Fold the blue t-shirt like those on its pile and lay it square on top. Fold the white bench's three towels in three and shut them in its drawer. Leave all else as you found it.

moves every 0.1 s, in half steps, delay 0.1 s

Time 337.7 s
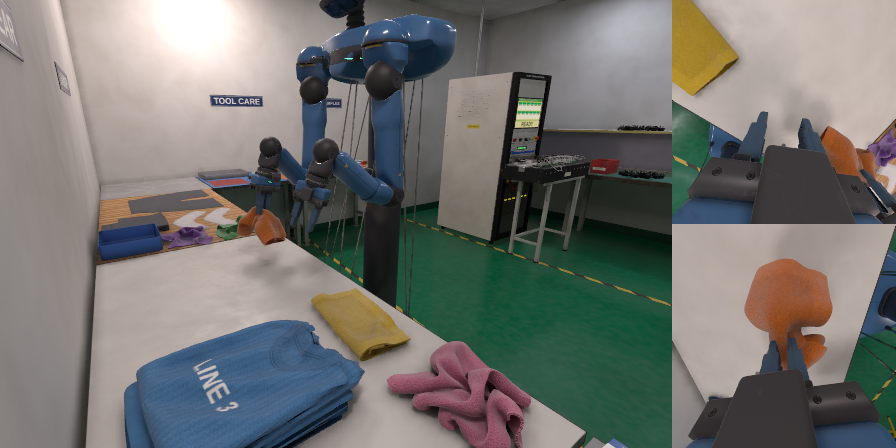C517 R434578545482598488571521567013e474560615 L475575492467594491411473537046e547560541

hold
hold
hold
hold
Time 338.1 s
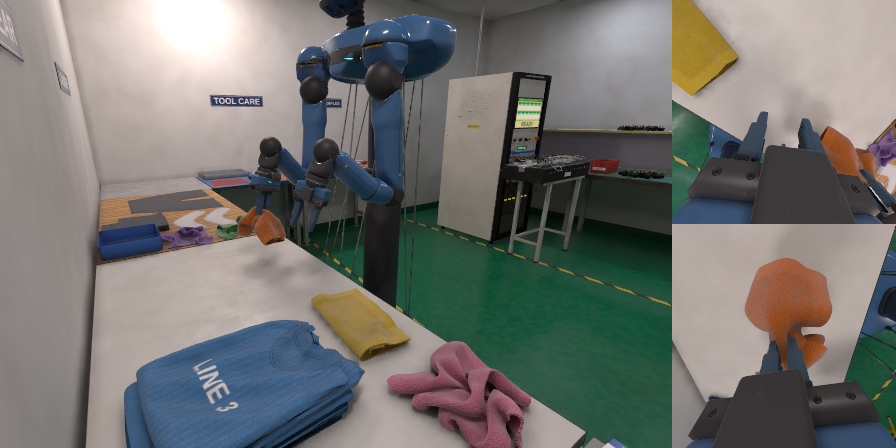C517 R434578545482598488571521567013e474560615 L475575492467594491411473537046e547560541

hold
hold
hold
hold
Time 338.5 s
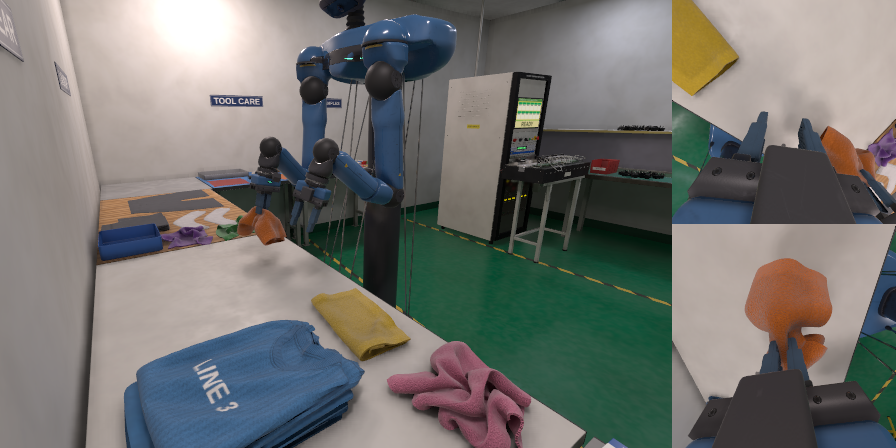C517 R434578545482598488571521567013e474560615 L475575492467594491411473537046e547560541

hold
hold
hold
hold
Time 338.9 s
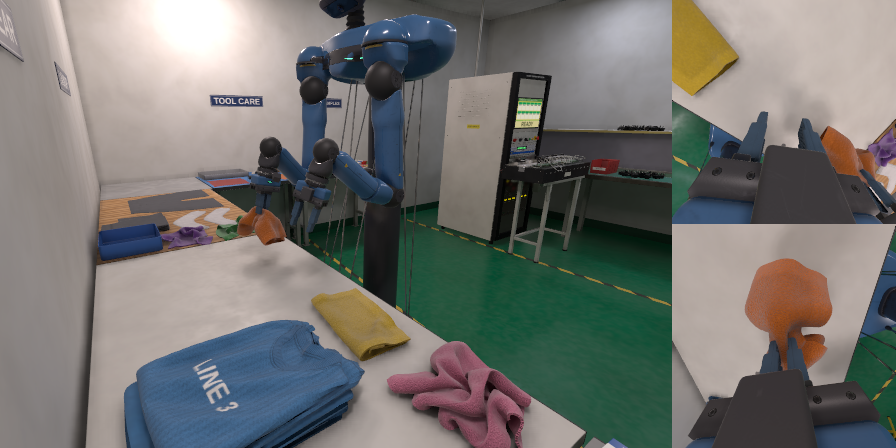C517 R434578545482598488571521567013e474560615 L475575492467594491411473537046e547560541

hold
hold
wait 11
B501502504
B502505513
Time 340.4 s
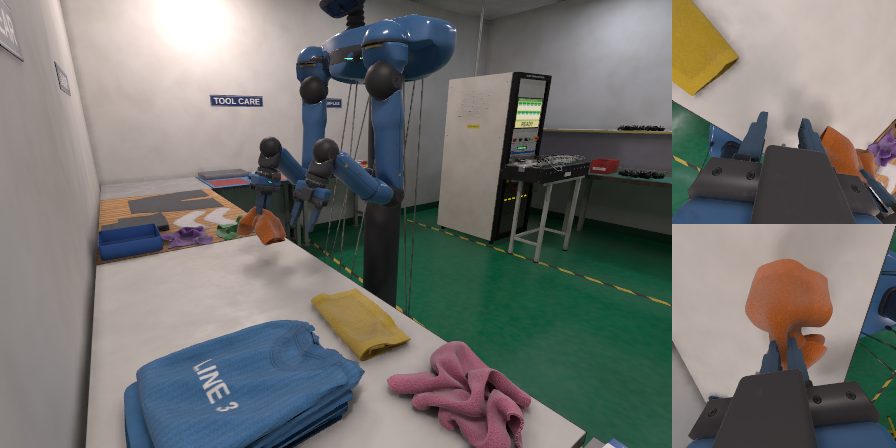C517 R434578545482598488571521567013e474560615 L475575492467594491411473537046e547560541

R501498497 B503508523
B504512533
B505515543
B506518552
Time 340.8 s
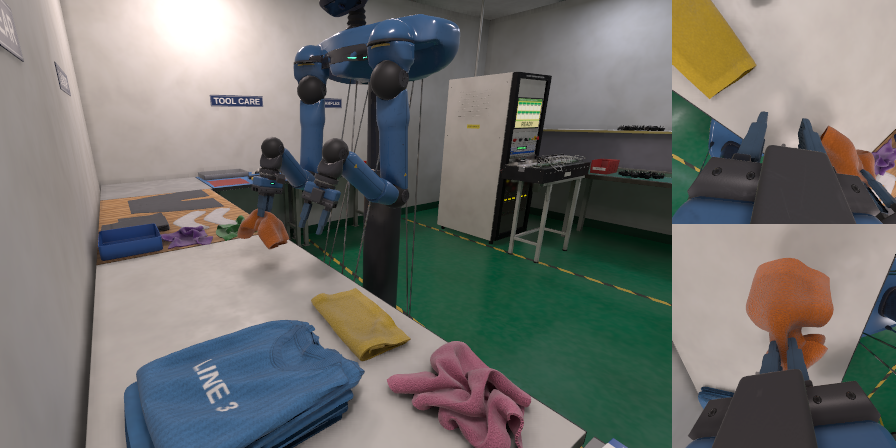C517 R439578534483598486565521573013e473560608 L484574484468594488408473530046e551560540

L502500499501500502500 B507521559
B508523565
B509525569
B509526574
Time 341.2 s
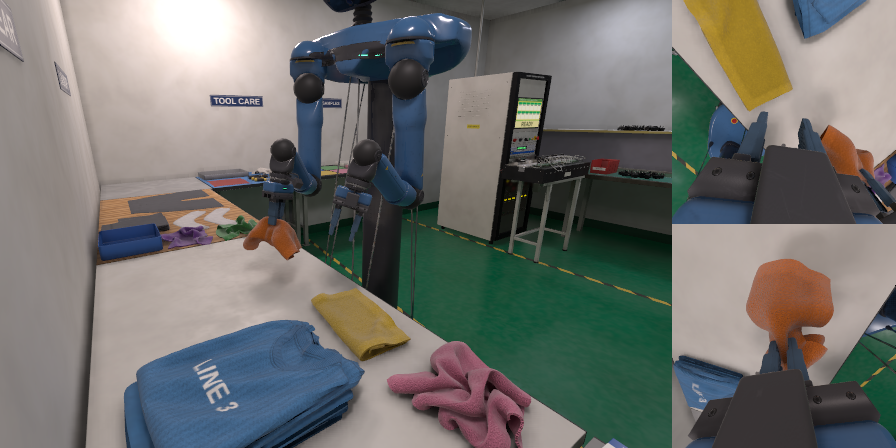C517 R454578508486598483550522584013e474560589 L508575469470594483405472512046e563560536

B509527577
L502500499 B508527577
B508527576
B508527575
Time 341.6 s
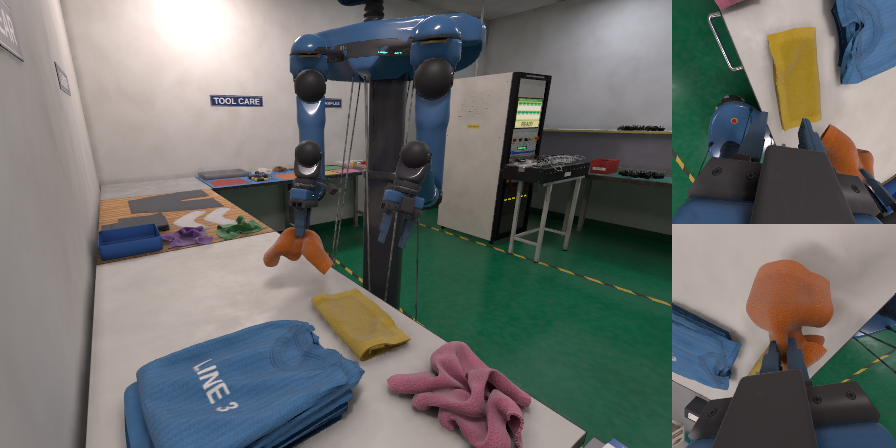C517 R479578481490598481529521593013e479560565 L541575456475594477405472489046e578560534

B508525572
B508523567
B508521561
B507519553
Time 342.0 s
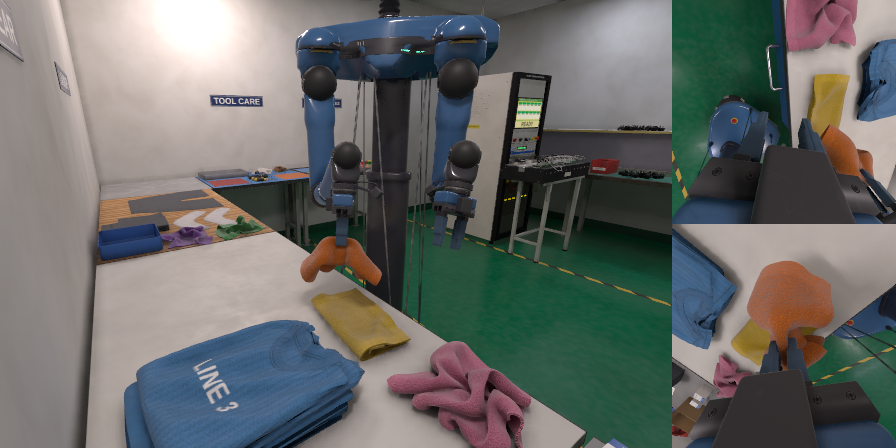C517 R508578463494598479508521597013e489560544 L573575451481594472409472468046e592560537

B506516545
B504512536
B503509527
B502506517
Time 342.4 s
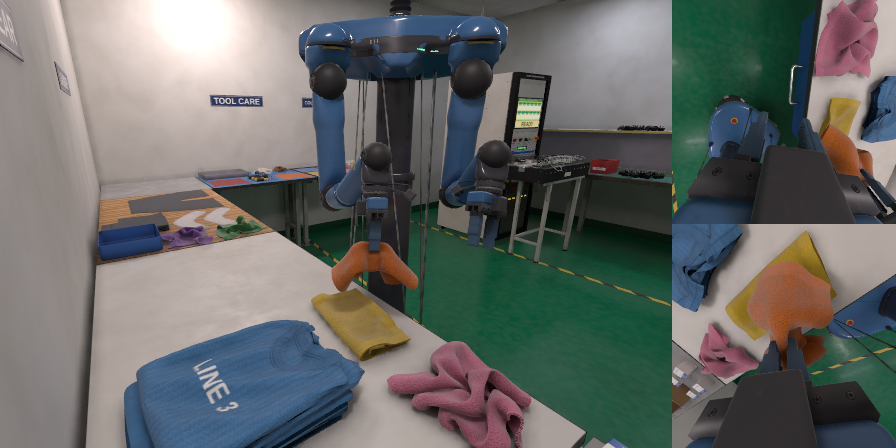C517 R526578455497598478495521598013e498560532 L593575452484594469414472457046e602560539

hold
hold
hold
R498500501
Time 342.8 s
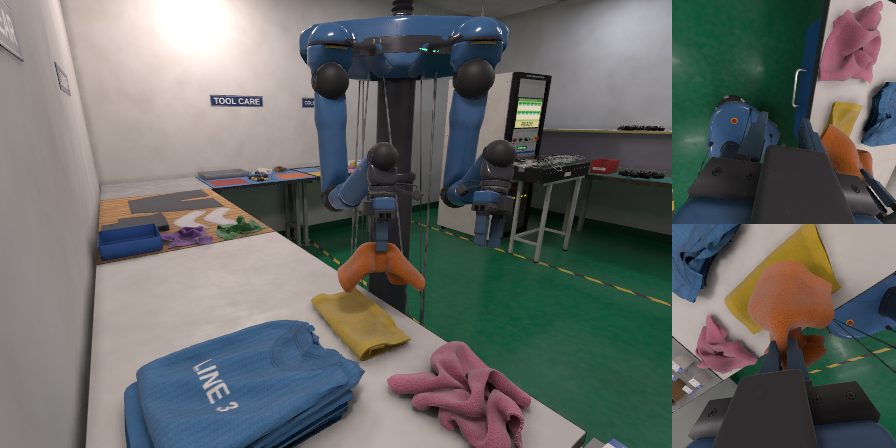C517 R529578454498598478493522597013e500560530 L596575453485594469415472455046e603560540

hold
hold
hold
hold
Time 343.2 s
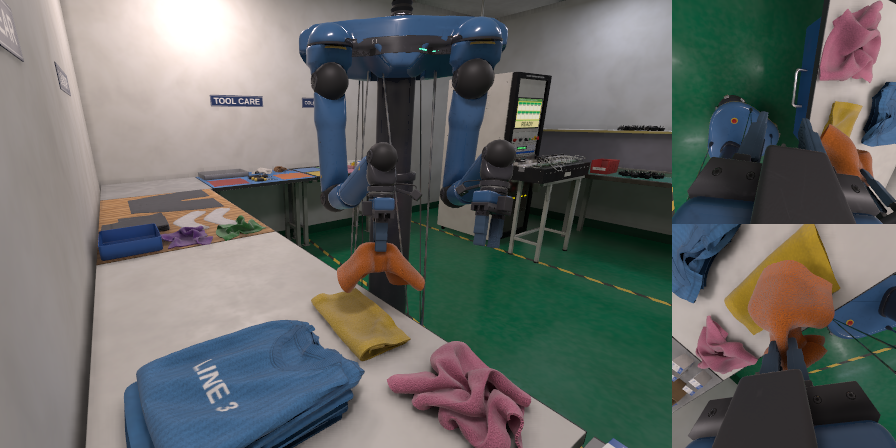C517 R529578454498598478493522597013e500560530 L596575453485594469415472455046e603560540

hold
hold
hold
hold
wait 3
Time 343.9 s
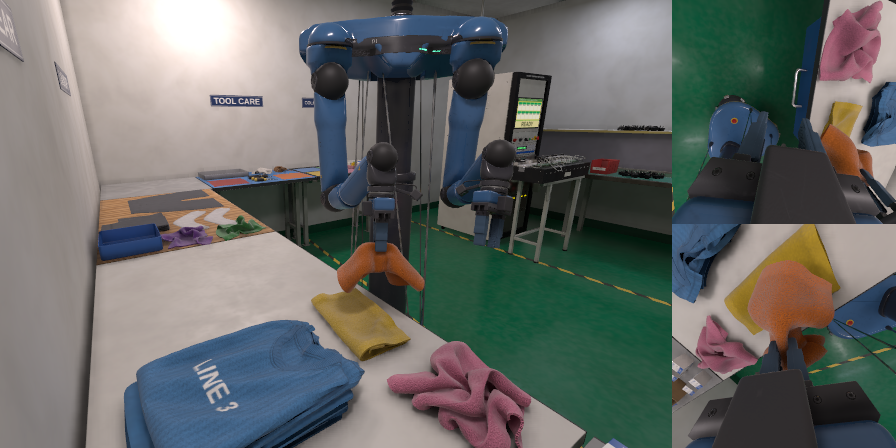C517 R529578454498598478493522597013e500560530 L595575453485594469415472455046e603560540

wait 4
L496540491498500510500
L491580480495500519497
L488592477494500522500
L488588477494500522500
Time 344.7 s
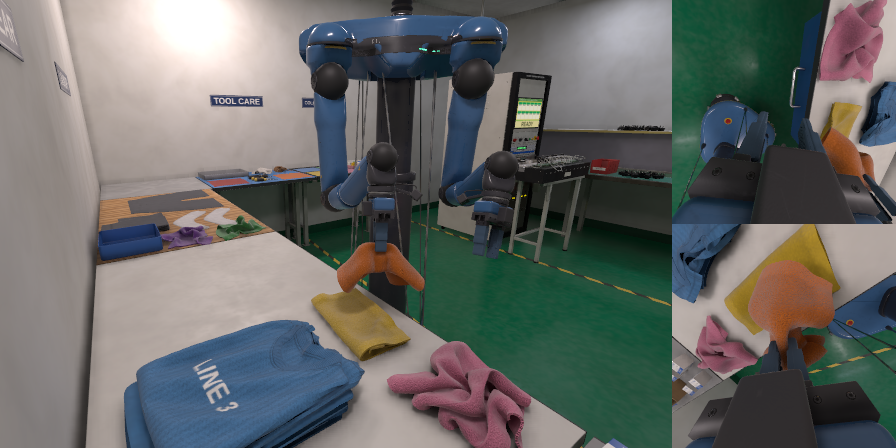C517 R529578454498598478493522597013e500560530 L594583450478592468417465456046e602559544

L488584477494500522500
L486580478493500520500
L484576478492500521500
L484572478492500523500
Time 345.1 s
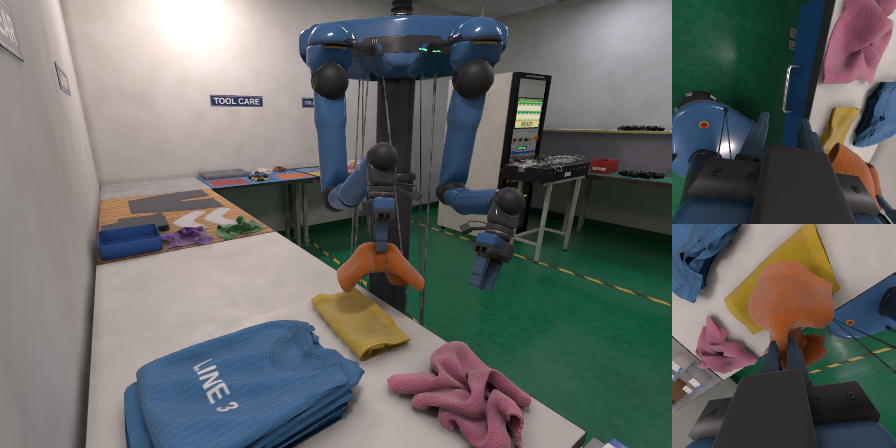C517 R529578454498598478493522597013e500560530 L591602445464586464424450458043e601559545

L482568479494500522500
L482564479494502522497
L481560480494502522500
L481558480493500520500
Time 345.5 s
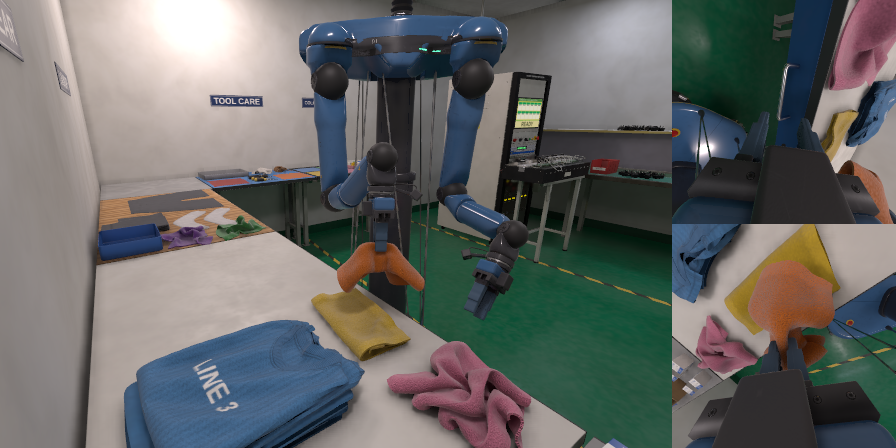C517 R529578454498598478493522597013e500560530 L587618441449576461434436461043e601559541

L480554483493500520497
L479550485495500519500
L476546484494500516500
L475544482494500511500
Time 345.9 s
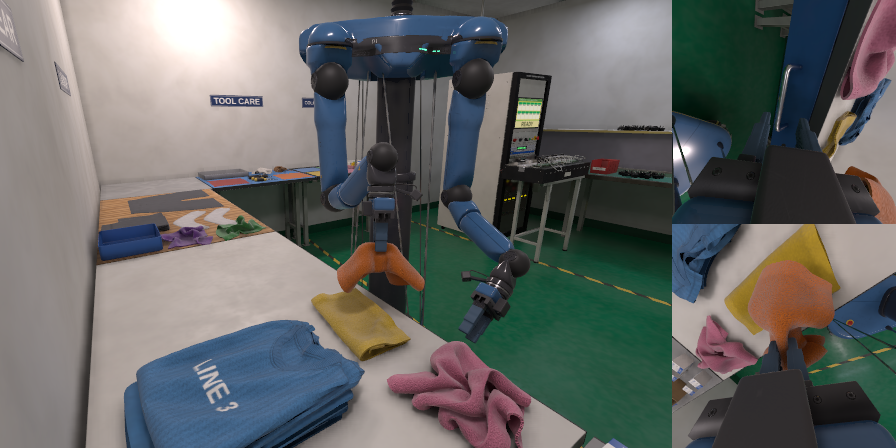C517 R529578454498598478493522597013e500560530 L583630436437565458445424464039e602560533

L475540482495500509500
L473532483495500509497
L474528485
L477524486498500501500
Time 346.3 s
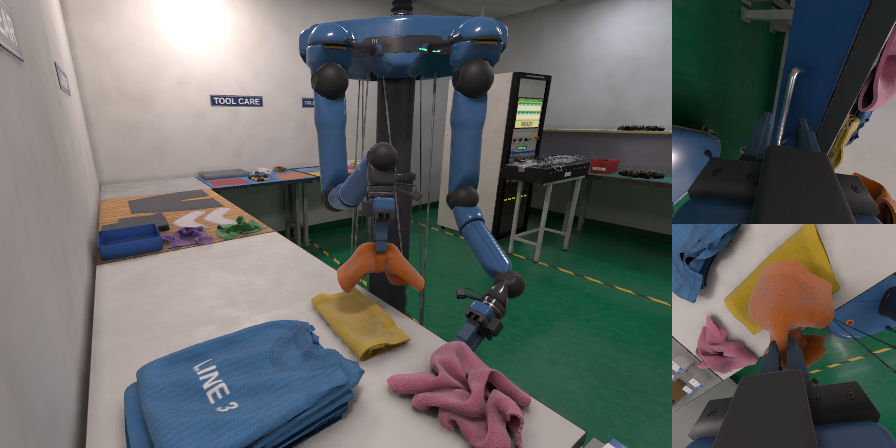C517 R529578454498598478493522597013e500560530 L577640432432558455452419468036e604560524

L481520486
L481516486
L481512486
L483510490
